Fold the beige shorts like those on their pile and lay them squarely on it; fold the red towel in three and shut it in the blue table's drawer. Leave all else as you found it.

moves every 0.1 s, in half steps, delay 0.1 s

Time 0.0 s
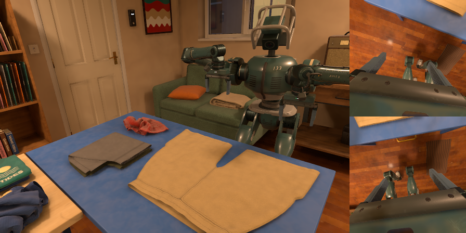C521 R551588540500600500420500560110e517543606 L625606472500600501420499560110e699562472

hold
R490494501498500501500 L493490498498500501500
R473482499497502503500 L482474494497500503500
R458472497495504505500 L473460493495500503500
R448466497493506506500 L469454492493500504500
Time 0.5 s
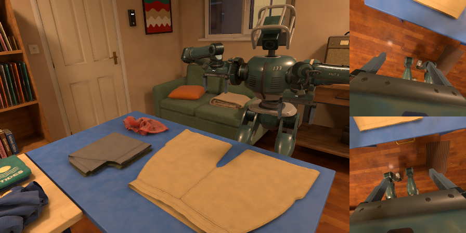C521 R547585539499600498421500561110e517544607 L622603471499600499420499560110e697561472

R441462497493506506500 L464448489491500506500
R437460496494506508500 L460442488491500506500
R431456495492506508500 L455438487491500506500
R427454496492508508500 L453434487491500506500
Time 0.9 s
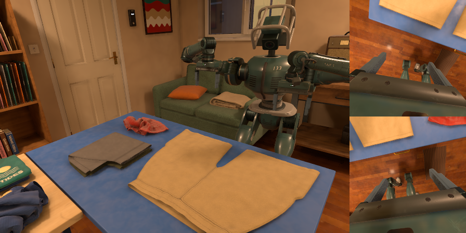C521 R534577539494600494423499564110e517543611 L614591468495600493420500560110e690556471

R424452495492508508500e505488513 L453432485489500507500e459462509
R424450495490508509500 L451430486490500509500e457460511
R422448496490508511500 L451430486490500509500e456462514
R420450496490508511500 L451430486489500507500e455462516
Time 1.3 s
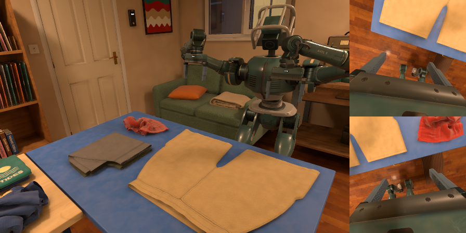C521 R517566538487598487428499569110e518541613 L603576465489598486420499560110e681548473

R422450496490508509500 L450430484489500507500
R424450495490508509500 L451430486490500509500
R429452496492506510500 L455434487490500509500
R433456495492506510500 L457438486489500507500
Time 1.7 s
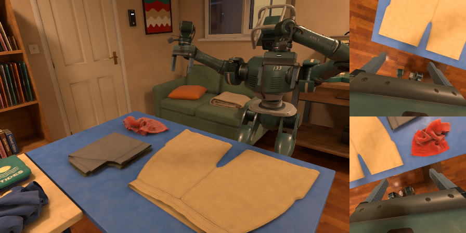C521 R500555536480596482432500573110e519539612 L593560462484596479420499560110e670540477

R435458496492506508500 L460440488489500507500
R439462497493506506500 L462446489491500506500
R448466497493506506500 L466452490493500506500
R456470497494506508500 L471460491493500504500
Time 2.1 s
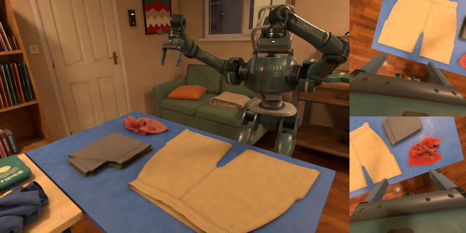C521 R487546536474594478435500576110e521536608 L584548459479594473420500560110e661534482

R470480497 L482472494
R487490499 L493488498
hold
hold
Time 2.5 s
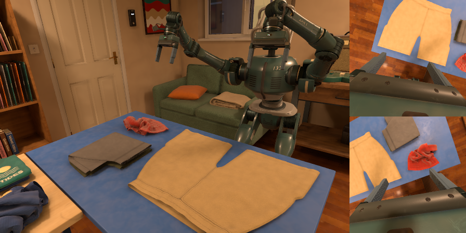C521 R481543535471593476437500577110e522534605 L581543458478593470420500560110e655531486

hold
B503500502
B512501508
B524503517
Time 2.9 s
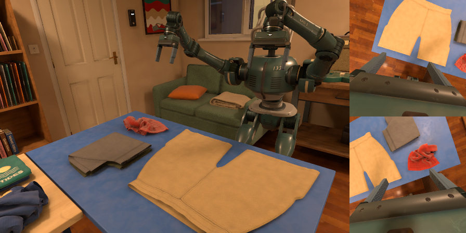C521 R481543534471593476436500577110e522534605 L581543457478593470420500559110e655531486

B536505526
B546507533
B554508538
B559509541
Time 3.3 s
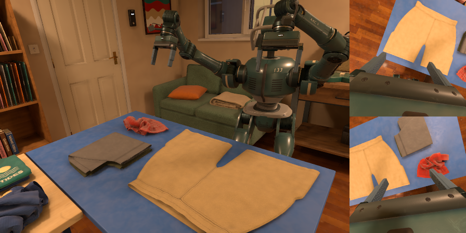C521 R479543506473593474430500571110e515534584 L584543438481593468415500552110e656531475

B562510544
B564510546
B563510545
B559509542
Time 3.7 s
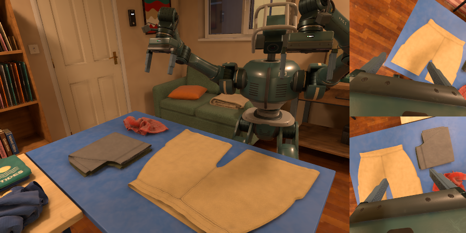C521 R479543459477593471421500561110e505534542 L593543406485593466409500540110e659531453

B553508538
B545507532
B536505525
B525503518
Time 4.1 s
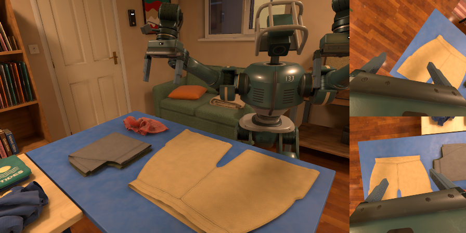C521 R484543422480593469415500552110e501534505 L604543382489593465405500530110e665531435

L499498502 B513502510
L499498504498500501500
hold
hold
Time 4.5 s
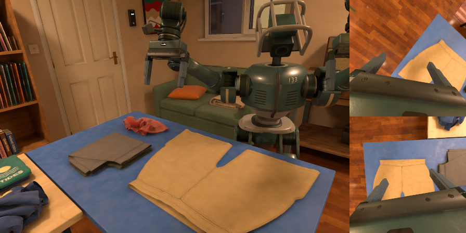C521 R486543414481593468413500550110e500534494 L606543377490593464404500528110e667531429

L499500498
hold
hold
hold
R507516488498502501496 L502516508502504499496
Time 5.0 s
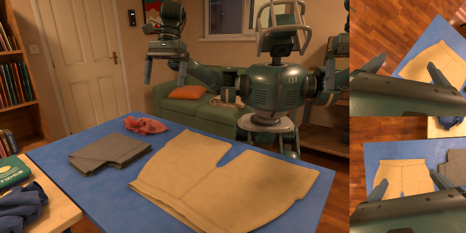C521 R486543415481593468413500550110e500534494 L606543377490593464404500528110e667531429

R514532476499502502492 L504532515503506497492
R520542466499502502500 L505544519505508497500
R523548461497504503496 L504548522507510496495
R524554458495504503500 L505554526507510496500
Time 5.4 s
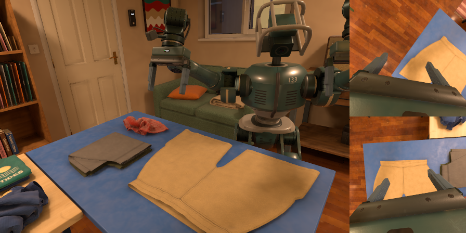C521 R488547411480592467414499551102e500536493 L607548379490593466405501531102e671534427

R526558456495504503495 L505558528507510496496
R529562451495504503500 L506562530509512496500
R530564449495504503496 L506564531509514496496e529526490
R532568448495506503500 L507568533509514496500e529526492
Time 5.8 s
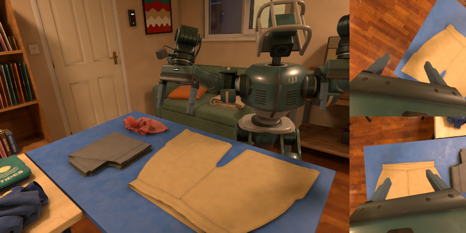C521 R495561400476590464416499554093e499541489 L608561386490596472408502540093e677541424

R533570446495506503496 L509572535509514494496
R535572443495504503500 L509572533509514494500
R533572444495504503496 L507572535511514493496
R533572444495506503500 L507574535511516495500
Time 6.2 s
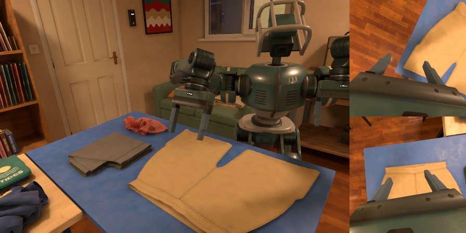C521 R502577389472588462418499557085e502546481 L610577393492597479413503549085e683547423

R534572441495506503496 L507574535509516496496
R535572443493504504500 L507572535509514494500
R533570446493504504496 L507570535509514494495e512524497
R529568447495506503500 L507568533509514496500
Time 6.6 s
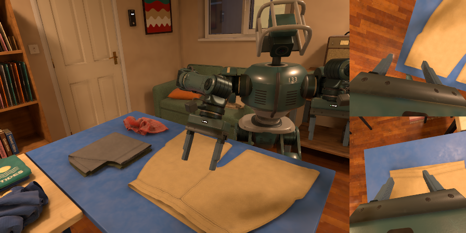C521 R510593376468586460420499561077e509552471 L611593401494599487419503559077e686555421

R532564448495506503495 L508566531509512496496
R530562451495504503500 L508564529509512496500
R527558454495504503496 L506558530507512496496
R524552458495504503500 L507552527507512496500
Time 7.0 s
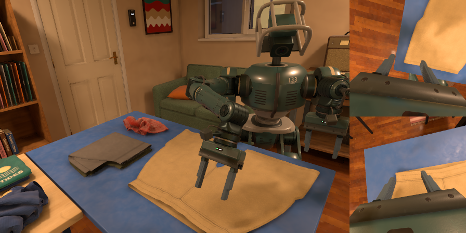C521 R517607365465584458423500564068e519559461 L613607408496600494426501567068e688562420

R523548463495502503496 L506550523507510496496
R520542468497502503500 L503544520505508497500
R518536473497502503500 L503536518503508497500
R510520483 L503520512
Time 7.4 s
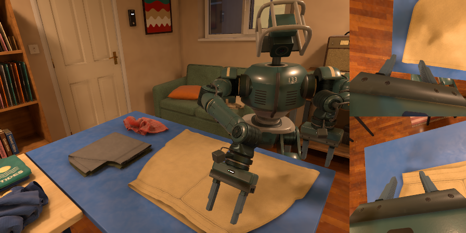C521 R522618357462582457425500566060e530567455 L614618414499600499431500572060e689567420

hold
R500498500
hold
R500502500500500500495 L499504498502500499495
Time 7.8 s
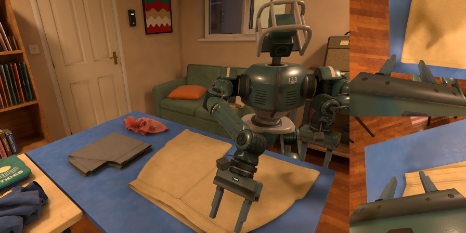C521 R523621355461581456425500566060e533569453 L614621415500600499433500574060e689568420

R499514502 L500520500
R498528507 L498536501
R499538504 L498542501e502514499
R501540502 L500540500
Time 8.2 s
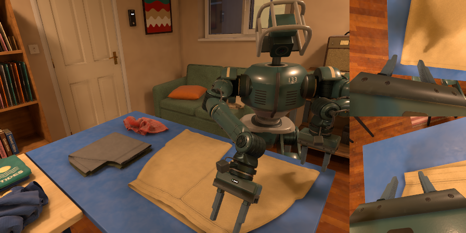C521 R523623355461581456425500566055e532570453 L614624415500600500433500574055e689571419

R500532500 L500534500
R500524500 L500526500
R500518500 L500518500
R500514500 L500512500
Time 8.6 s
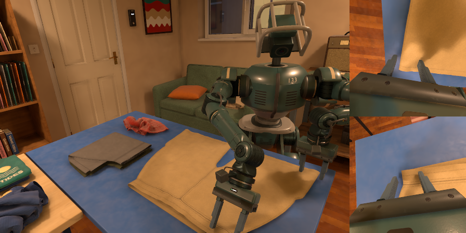C521 R523631356461581456425500566055e532574453 L614632415500600500433500574055e689573419

R500510500 L500510500
R500510500 L500510500
R499510498 L500514500
R499508498 L500516500
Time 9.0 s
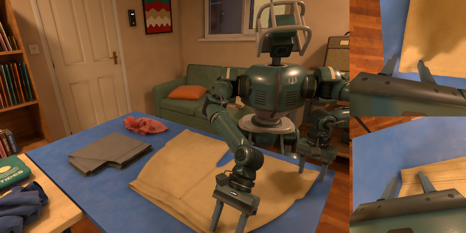C521 R523633356461581456425500566055e533575453 L614634415500600500433500574055e689574419

R500508500
hold
hold
R500508500501500498494 L500512500498500499494
R498508501501500498488 L499510502498500499488
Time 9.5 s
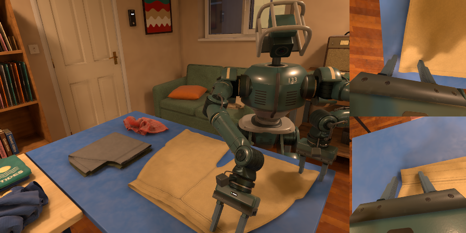C521 R523633356461580455425500566055e533576453 L614634415499600501433499574055e689575419

R497508503 L497510503
R499508502499500498494 L500510500499498496491
L500510500
R498508501499500498493 L500510500499500498493
